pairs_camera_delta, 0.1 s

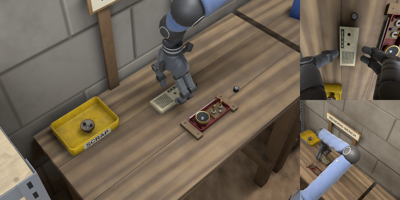R 73 -31 1230, 4 65 76, 65 56 -51, 64, tips 0 -44 171, 15 42 171, -15 42 172. Base. Camera 1820, -3 -65 -76

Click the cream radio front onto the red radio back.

position x=-4 y=+1 z=+9 rotation rx=+0.5 ry=-0.4 rz=+0.3 grip=-1 thumb thumb_x=+0 thumb_y=+1 thumb_z=+0 index index_x=+0 index_y=+0 index_z=+0 middle middle_x=+0 middle_y=+0 middle_z=+0 | base forward=+0 left=+0 turn_left=+0.0
